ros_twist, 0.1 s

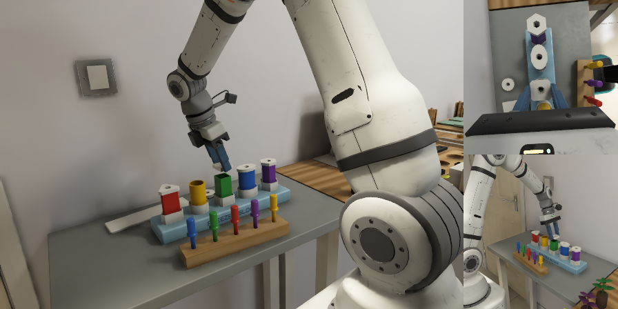R 541 -57 143, -2 -33 -95, -100 8 0, 39. Base. Camera -94 346 409, 79 -54 -31, -58 -81 -6

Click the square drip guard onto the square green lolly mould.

twist: {linear: {x: 0.001, y: -0.001, z: -0.015}, angular: {x: 0.00, y: 0.00, z: 0.00}}
gripper: {position: 0.030}
cmd_vel: {linear: {x: 0.000, y: 0.000}, angular: {z: 0.00}}
